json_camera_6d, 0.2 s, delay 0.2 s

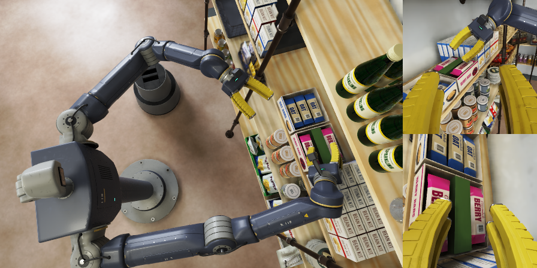R 450 57 891, 33 -62 71, 79 -23 -57, 52. L 216 -100 867, 73 67 -10, -68 71 -17, 79. Camera 992, 0 -23 -97
{"right": {"position": [0.450, 0.057, 0.891], "rotation": [-0.517, -0.752, -0.409, 0.790, -0.234, -0.567], "gripper": 0.052}, "left": {"position": [0.216, -0.100, 0.867], "rotation": [0.047, -0.190, -0.981, -0.680, 0.713, -0.171], "gripper": 0.079}}

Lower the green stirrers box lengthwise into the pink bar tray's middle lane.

{"right": {"position": [0.407, 0.060, 0.866], "rotation": [-0.518, -0.751, -0.409, 0.789, -0.234, -0.569], "gripper": 0.051}, "left": {"position": [0.216, -0.100, 0.867], "rotation": [0.047, -0.190, -0.981, -0.680, 0.713, -0.170], "gripper": 0.078}}
